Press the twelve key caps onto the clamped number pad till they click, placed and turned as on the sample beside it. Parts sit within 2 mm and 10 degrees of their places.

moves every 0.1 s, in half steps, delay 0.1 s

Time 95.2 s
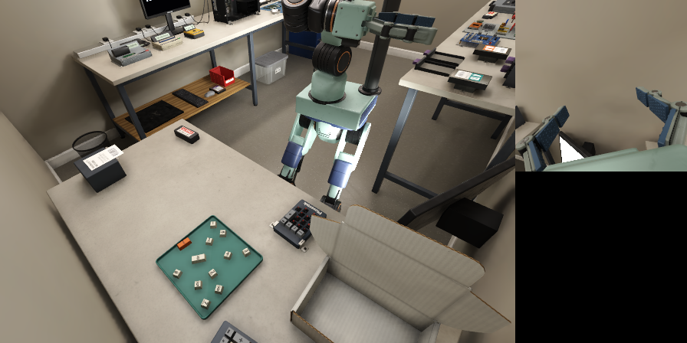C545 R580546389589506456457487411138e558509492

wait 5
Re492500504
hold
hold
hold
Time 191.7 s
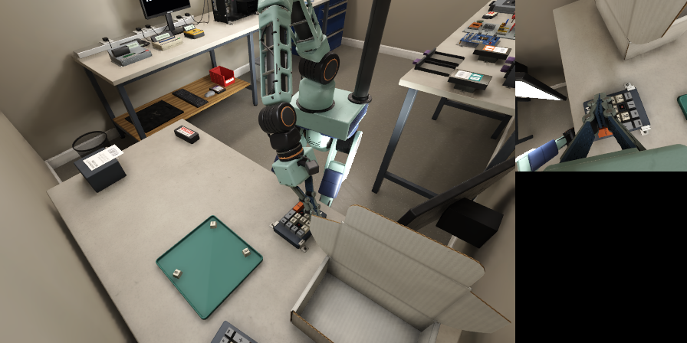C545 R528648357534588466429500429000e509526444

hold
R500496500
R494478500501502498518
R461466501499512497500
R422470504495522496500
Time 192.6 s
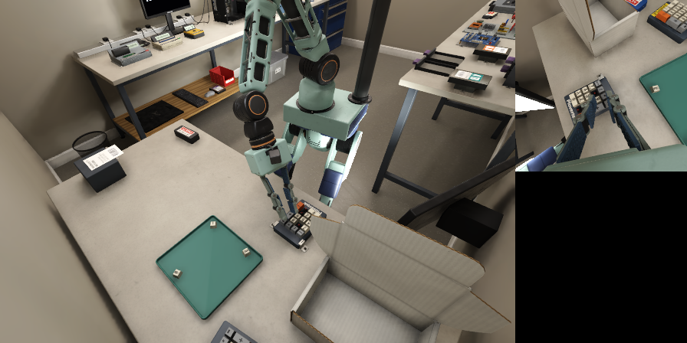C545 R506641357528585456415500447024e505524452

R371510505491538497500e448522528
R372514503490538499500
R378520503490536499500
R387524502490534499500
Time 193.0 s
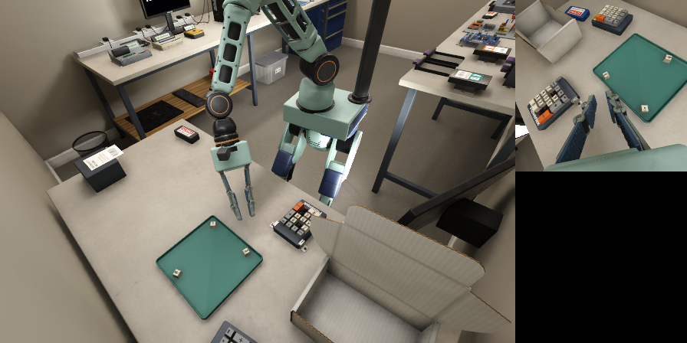C545 R478643358516581443404501473024e494529458

R416524502494526500500
R444522501496518501500
R473514499497510501500
R492506499
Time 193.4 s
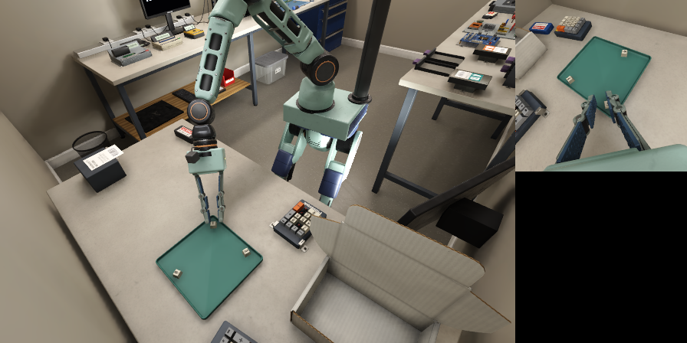C545 R458649359505578437400501492024e485535460

hold
hold
hold
hold
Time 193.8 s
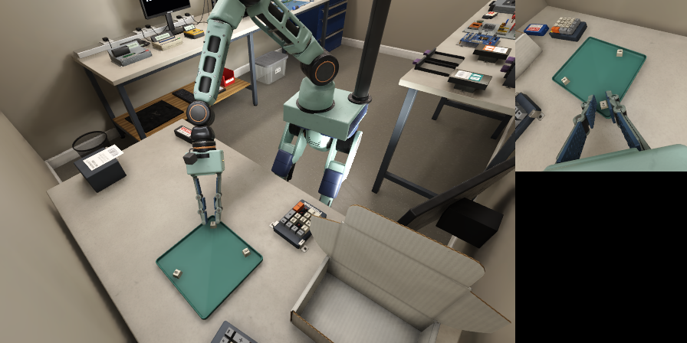C545 R457649359504577437400501494024e484536460

R500510500
R500520500
R500518500
R500508500
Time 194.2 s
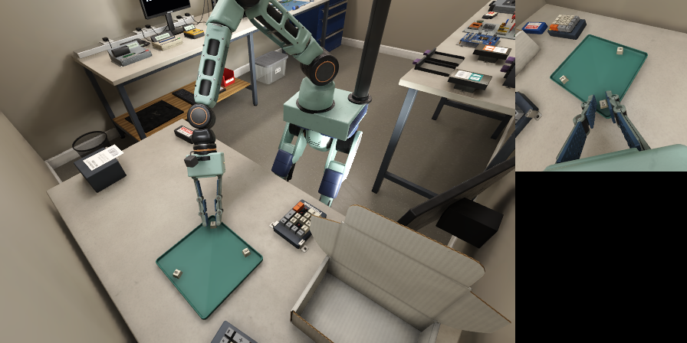C545 R457652358504577437400501494024e483537460

hold
hold
R500500500500500500483
hold
hold
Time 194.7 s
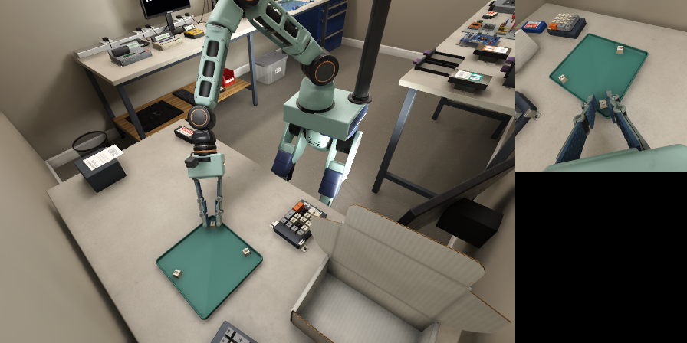C545 R457653358504577437400500494023e482538460

hold
hold
hold
hold
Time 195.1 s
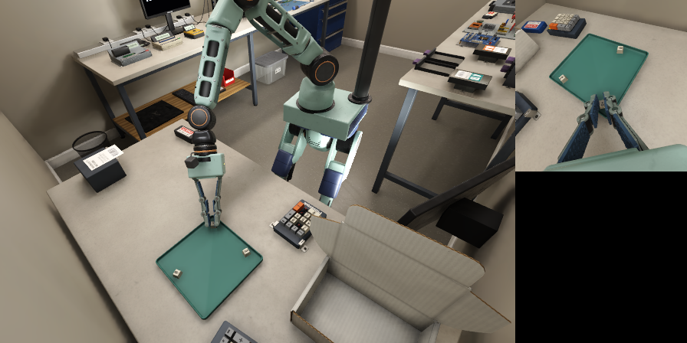C545 R457653358504577437400500494013e482538460

hold
R502484501
R510466501500502500500
R540458506500512500500
R576462508500524500500
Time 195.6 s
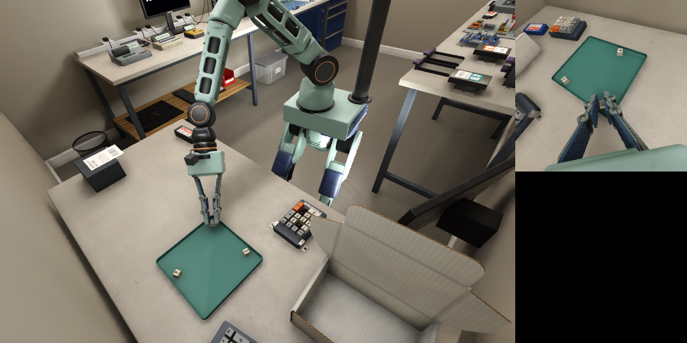C545 R458649359504577437400500495013e485535461

R602470513500536500500
R615478516500540500500
R619484517500540500500e549468507
R622490516501542498500e557470482
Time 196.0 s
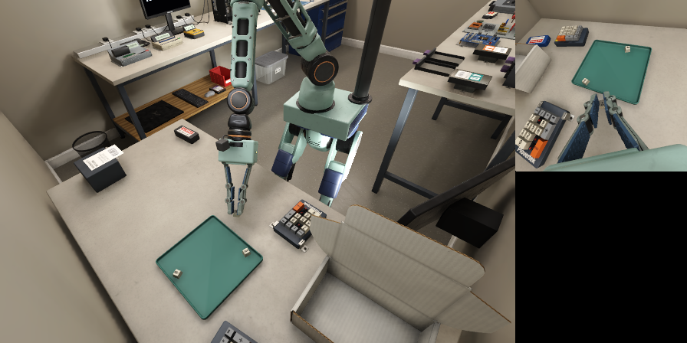C545 R478642361488577437402500519013e496525466

R624494514501542498500
R622498514500542500500
R614504513500540500500
R602510513502536501500
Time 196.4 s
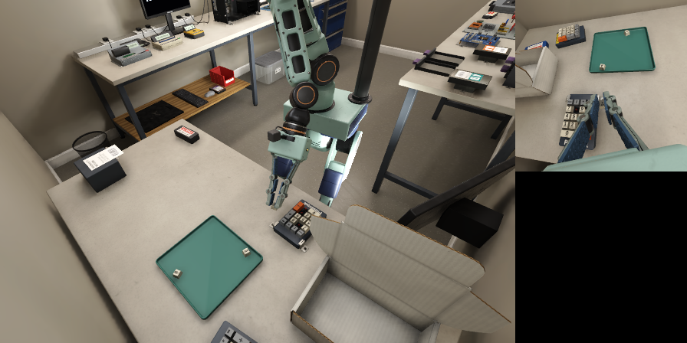C545 R505640365469577444413501549013e509520459

R580514509503528499500
R556516505501520498500
R527512503
hold
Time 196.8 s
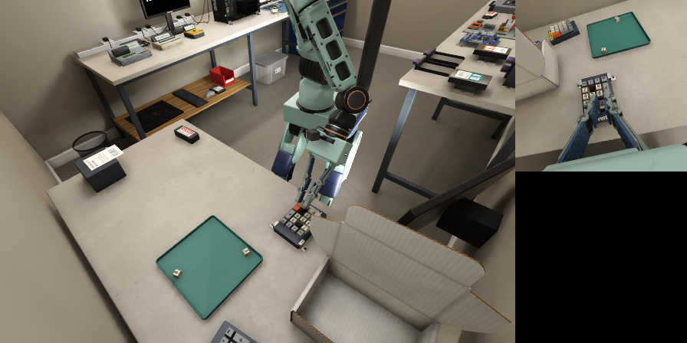C545 R523643368457577453426500567013e514523444

R498500499
R499500497500500500500
hold
R500502500
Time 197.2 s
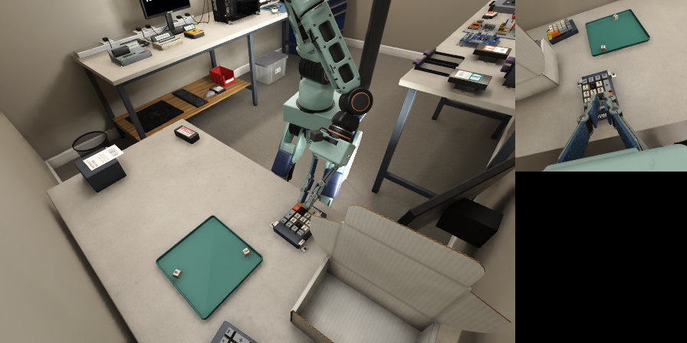C545 R524644368457577453427500568013e514524443

R500514500
R500524500
R500520500
R500510500
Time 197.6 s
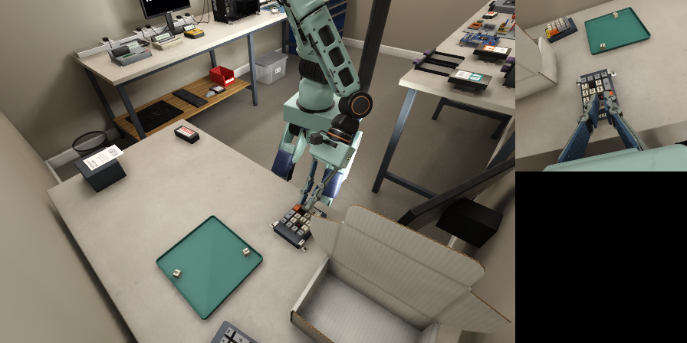C545 R524646367457577453427500568013e513526440

hold
R500502500501500498510
R500502500501500498506
hold
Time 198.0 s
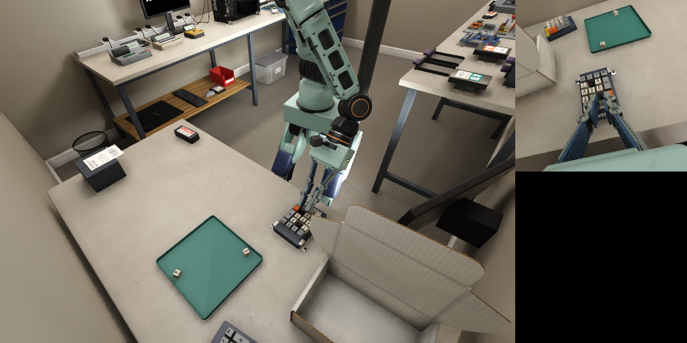C545 R524647368457577453427500568014e513526439

hold
R498502499
R498498499
R498494499
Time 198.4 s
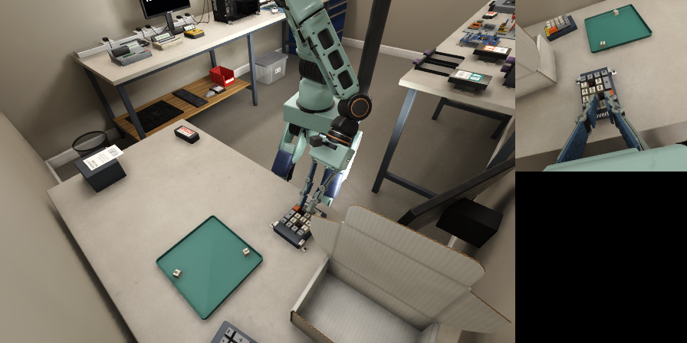C545 R524647367457578453427500568019e513526439

R500494500
hold
hold
hold
R500500500500500500481
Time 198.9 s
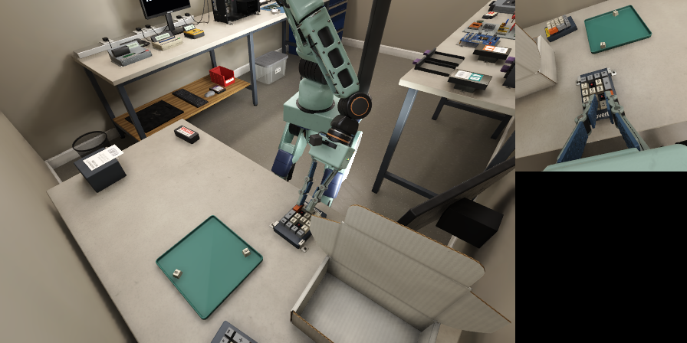C545 R524646367457578454427500568019e513525440

hold
hold
hold
hold
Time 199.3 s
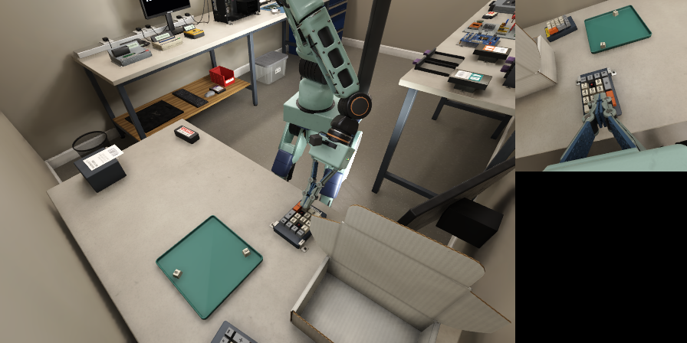C545 R524646367457578454427500568000e513525440

hold
R500502500
R499508502
R499514502
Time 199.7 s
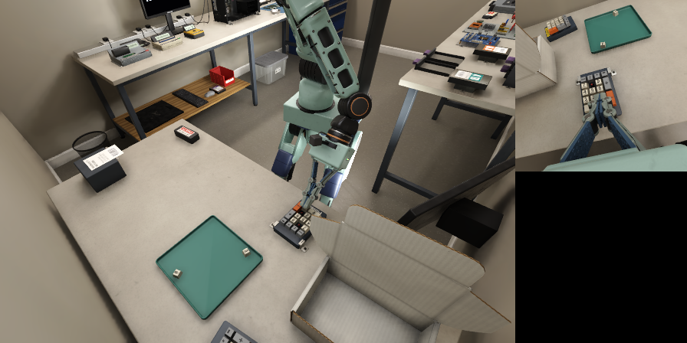C545 R524647367457578454427500568000e513526440

R499518502
R502518501
hold
R500516500503500499500
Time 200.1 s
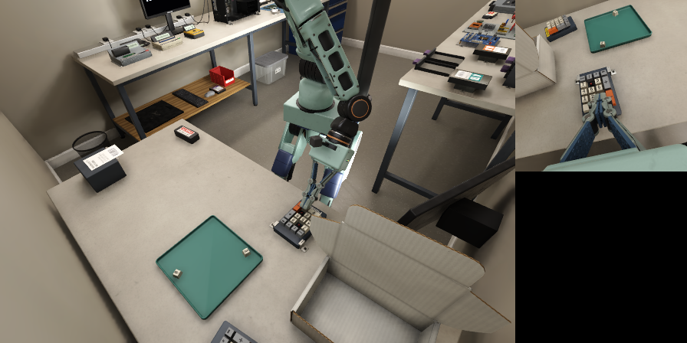C545 R524648368457577453427500568000e512527438

hold
hold
R500496500e495498509
R494478498503500499518
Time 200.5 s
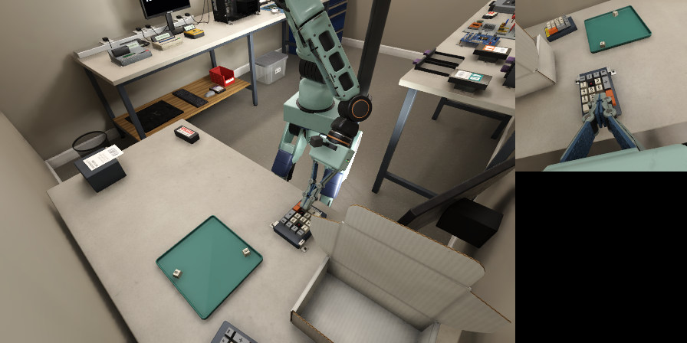C545 R524648368456577453427500568000e513527438

R467470484496496505500
R437474467488490509500
R410486453485488512500
R393492447485486512500
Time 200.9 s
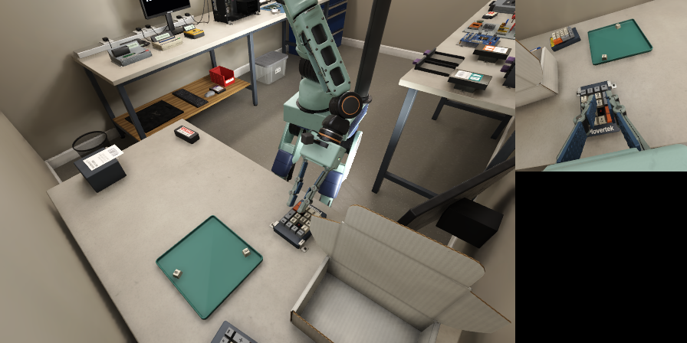C545 R515643363456573448424500565024e512524444

R390496444486486510500e440526515
R388500445488486509500e433532515
R389502443492486506500
R385504442494484504500
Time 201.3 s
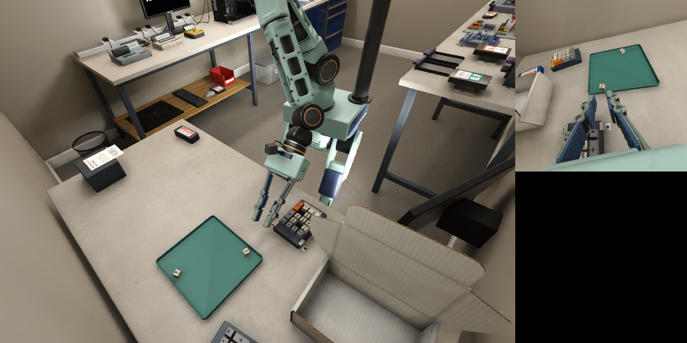C545 R491642351457565437418500557024e500529447

R385506442497484501500
R387508443500486500500
R387510443504486499500
R389514443508486496500
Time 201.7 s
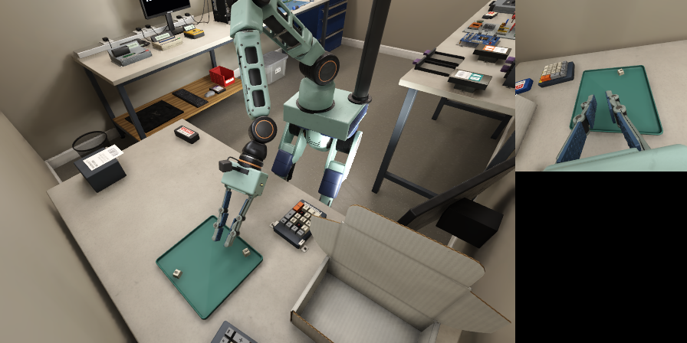C545 R466644338464565433412500547024e489537448

R407514452510488495500
R427512459510490495500
R439508463508490496500
R446510468507492498500
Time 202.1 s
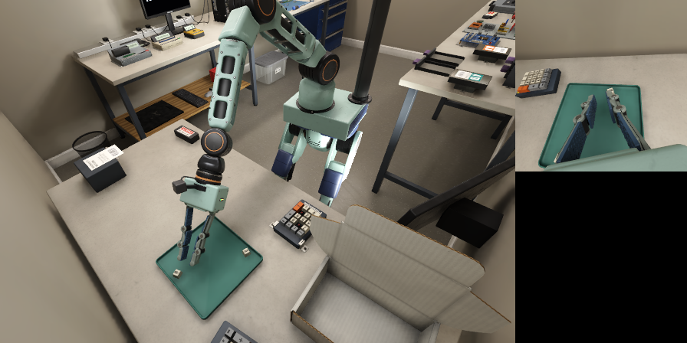C545 R447647328473571435408500539024e492541438

R454514473507496498500
R476508483504498499500
R491502495
hold
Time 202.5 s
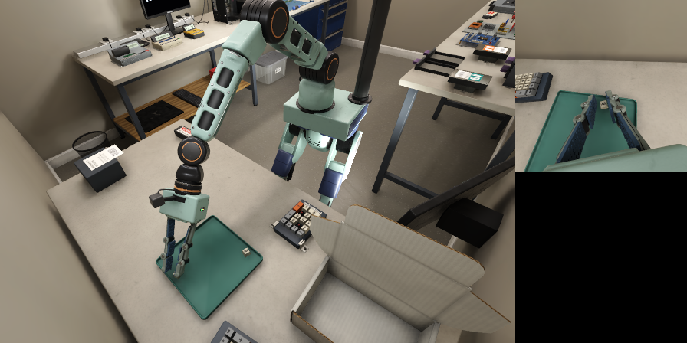C545 R439649323476574437406500535024e499546425

hold
hold
hold
R501512498
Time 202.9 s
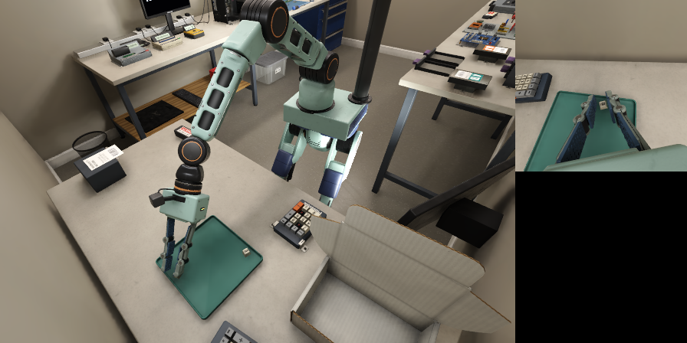C545 R439649323476574437406500535024e499546425

R503522497
R501518496
R500508500
hold
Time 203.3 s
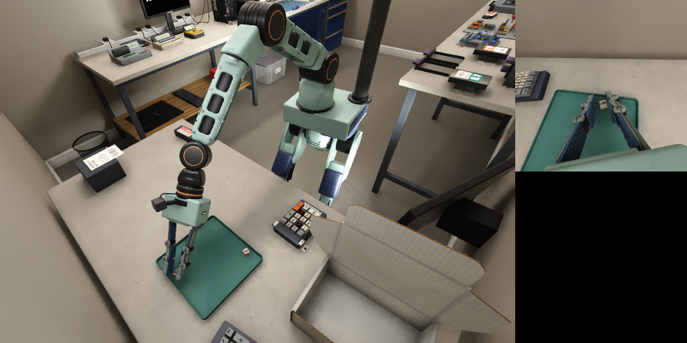C545 R440652322476573437407500535024e497548424

hold
hold
R501500498500500500483
hold
hold
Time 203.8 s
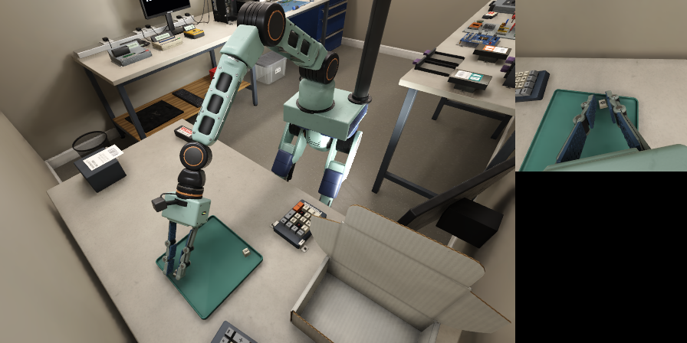C545 R439652323476573437407500536023e497548424

hold
hold
hold
hold
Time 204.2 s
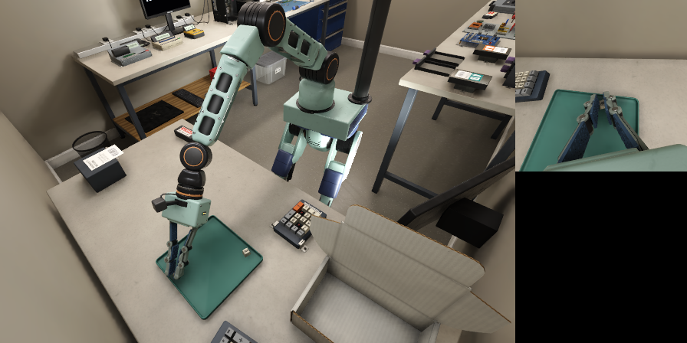C545 R440653323476573437407500536013e497548424

hold
R503484503
R511466506500498500500
R538460518500484500500
R570466529500468500500
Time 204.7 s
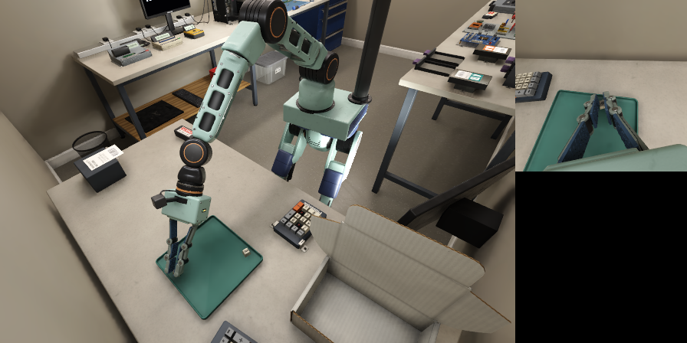C545 R440649323476573436406500535013e499546425

R596472540500458500500
R613478547501450498500
R621484547501446498500
R619488549501446498500
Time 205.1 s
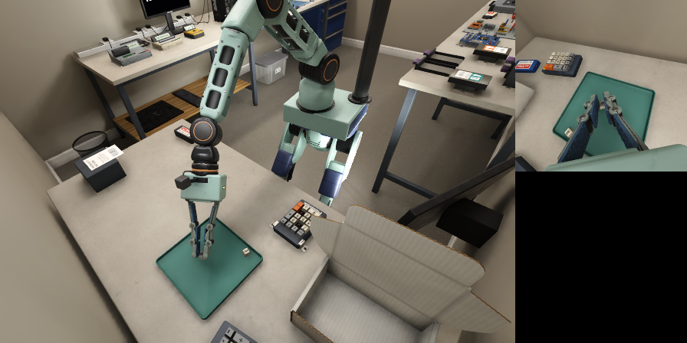C545 R460643331495573432400499507013e496536439

R619492547501444498500
R621494547501444498500e503484527
R621498547503446499500e504488518
R617500546503446499500e507490509
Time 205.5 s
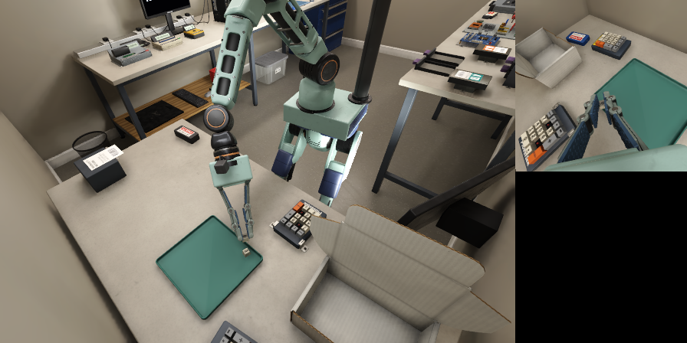C545 R486641342522573436405499467013e497531448

R614506543501448498500
R605510539501454498500
R578514530501464498500
R553514519500474500500
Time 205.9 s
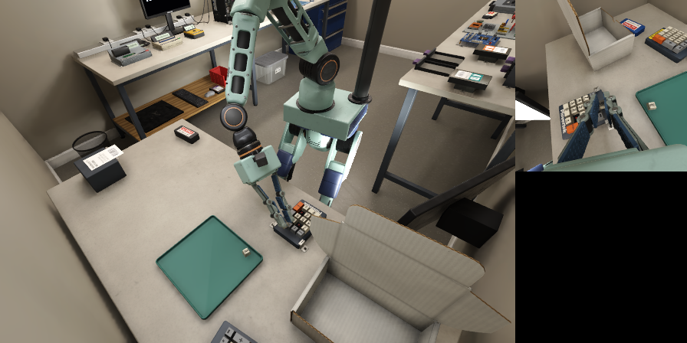C545 R510641351543574448424500435013e498529449

R528510510
hold
hold
hold
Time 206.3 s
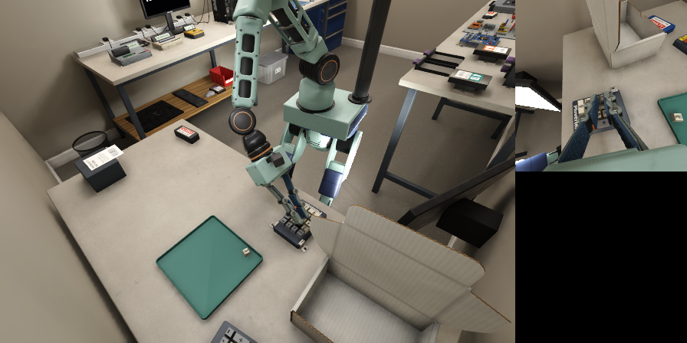C545 R517643354549574454432499427013e498530447

R499514496
R500526494503498499500
R499522496
R498510499
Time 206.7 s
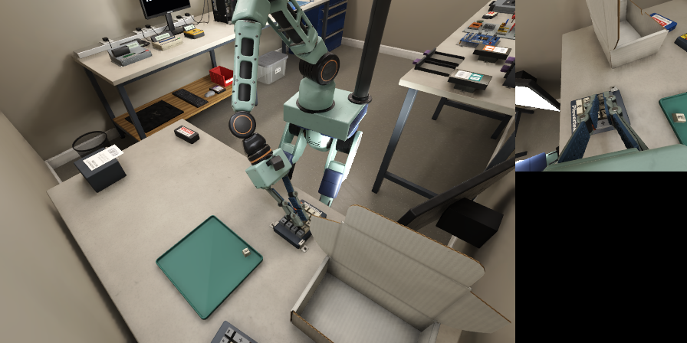C545 R517646353550574455432501427013e497532446

hold
R500502500500502500510
R498502499500500500506
hold
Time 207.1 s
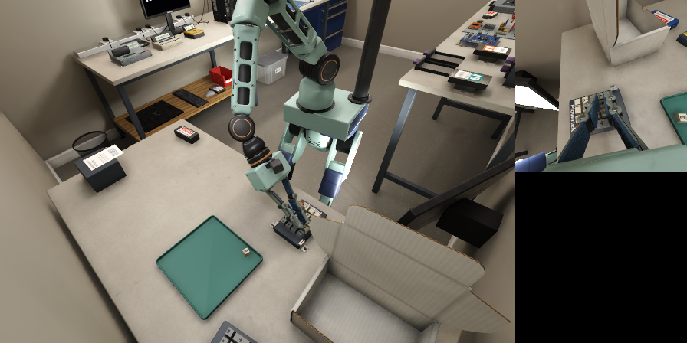C545 R517647353550574454432501427014e496533445

hold
hold
R500498500
R500494500
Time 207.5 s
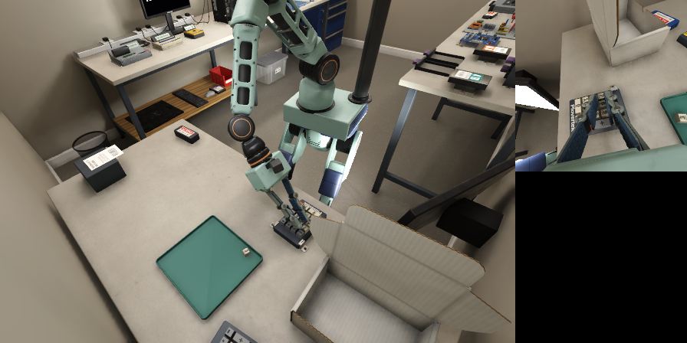C545 R517647353550574455432501426019e496533445

hold
hold
hold
R499500497500500500481
hold
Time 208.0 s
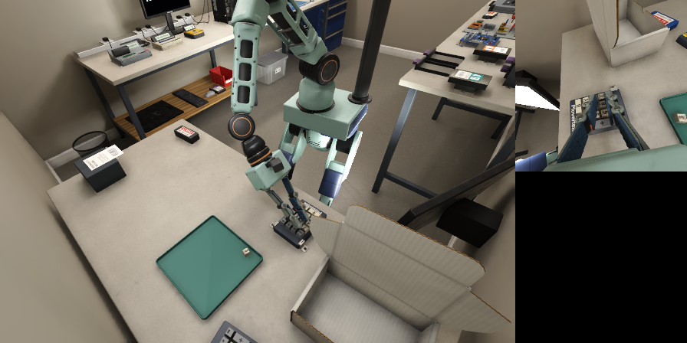C545 R517646353550574455432501426019e496532445

R500500500
hold
hold
hold
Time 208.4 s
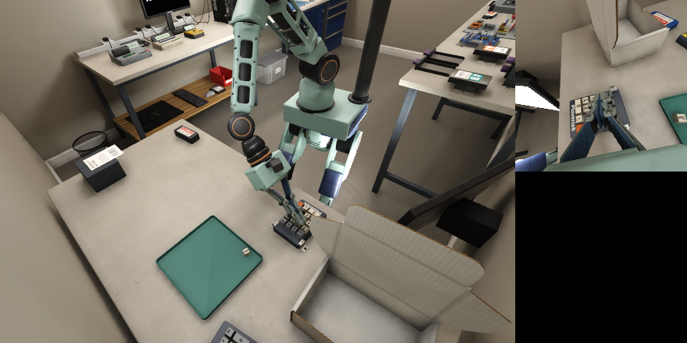C545 R517646353550574455432501426000e496532445

R500502500
R499506502
R499512502
R499518502
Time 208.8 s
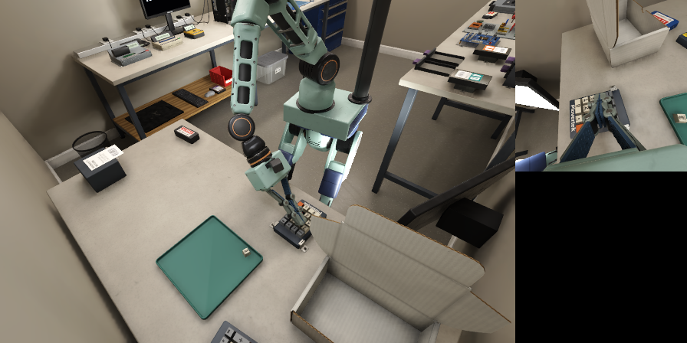C545 R517647353550574455432501426000e496532445

R499518502
hold
hold
R500496500
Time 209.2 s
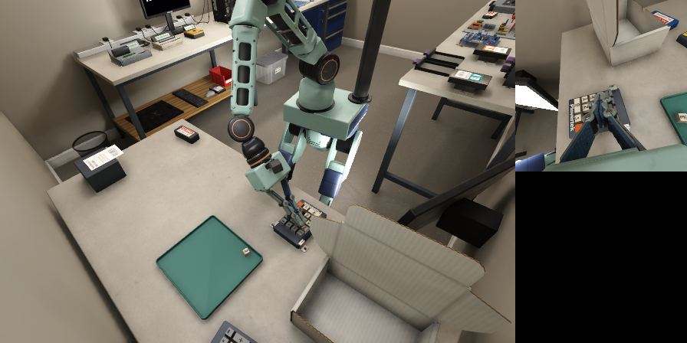C545 R517648353550573454432500426000e495533445

R494478498505502504518
R467470484514506515500
R439476470527512526500
R412492454540518537500
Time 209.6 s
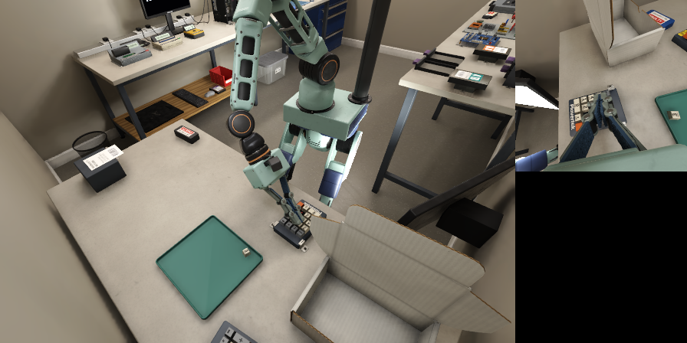C545 R514644352546578457431500428005e500530444

R398504447547522542500
R395516444549522543500
R404526449546520538500
R423530460536516530500
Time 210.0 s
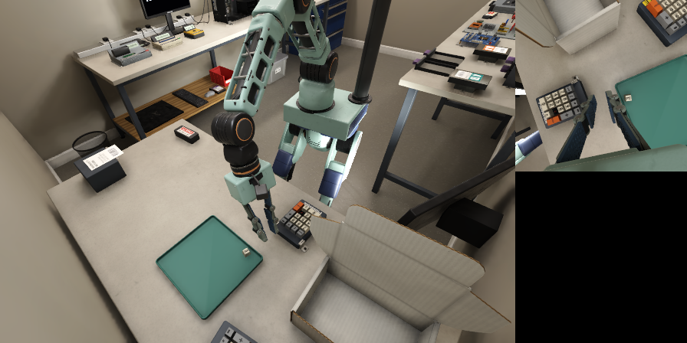C545 R494644342517597481421502439024e514535426

R449528476524510521500
R474516489
R491508495502502505500
hold
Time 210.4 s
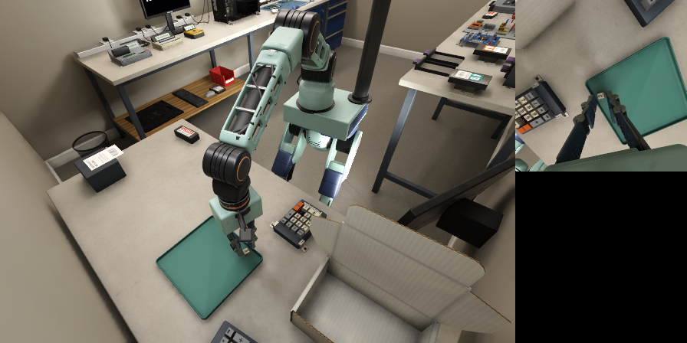C545 R482650335501600500416501445024e516551411

hold
R504512501
R506524502
R506520502
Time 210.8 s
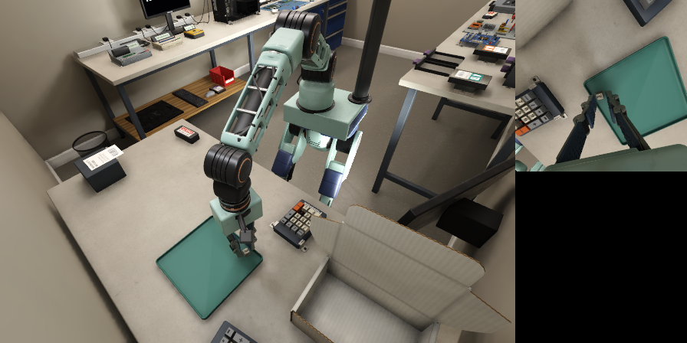C545 R482651335500600500416500446024e517551410

R503508499
hold
hold
R500502500500500500483
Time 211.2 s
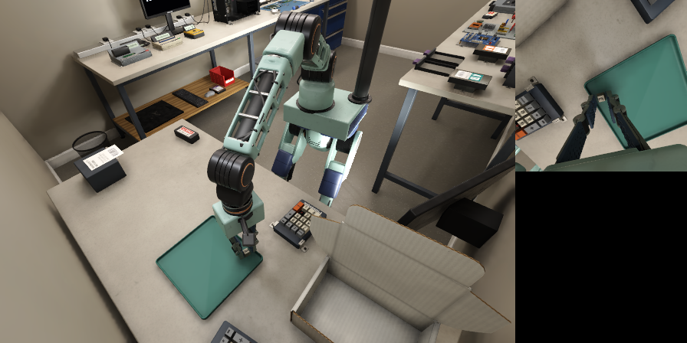C545 R482653336500600500416500446024e517552410

hold
hold
hold
hold
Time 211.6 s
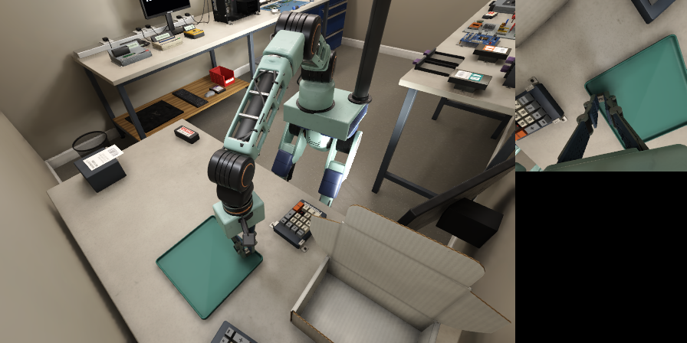C545 R483653336500600500416500446014e517552410

hold
hold
hold
R502484501
R504468508500494500500
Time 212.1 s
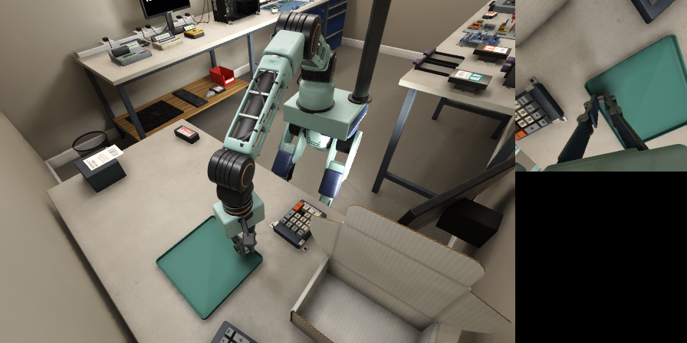C545 R483653336500600500416500446013e517551410

R505464527500466500500
R506474549500436500500
R510476561501410498500e485444554
R513480566503396499500e481448559
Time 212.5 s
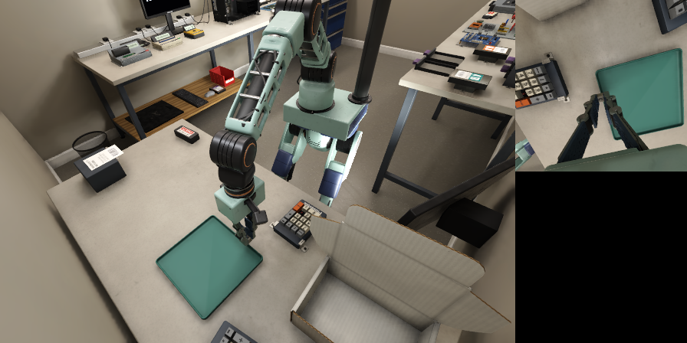C545 R484646343499600499439499421013e517544416

R518484562503390499500e484454556
R524488557503388499500
R529490549502388501500
R534492542502390501500
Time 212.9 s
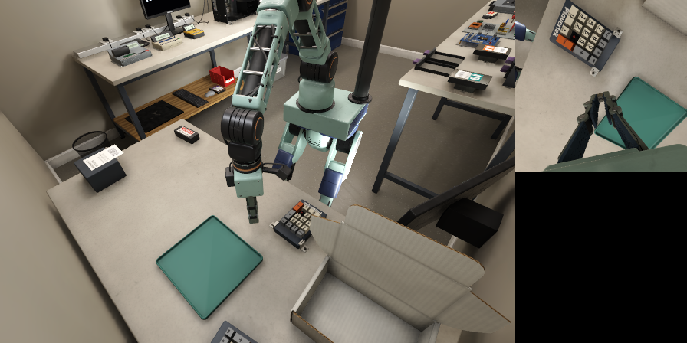C545 R488643357500600500518500402013e514533429

R539492535503388499500
R543494528503388499500
R548498521503388499500
R554500515501388498500
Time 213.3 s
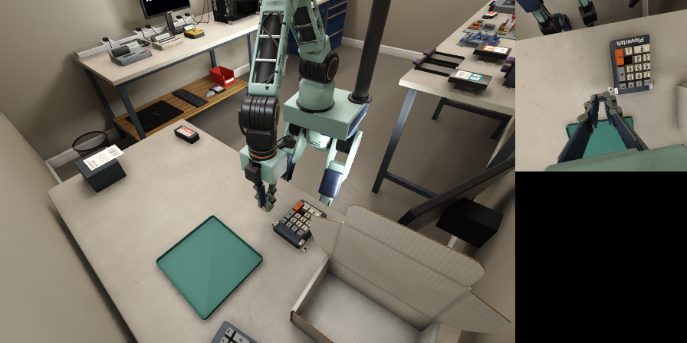C545 R497642364500600500586500450013e514527437

R559500508501390498500e490496516
R561502501500392500500
R565506496502394501500
R563508490503404499500
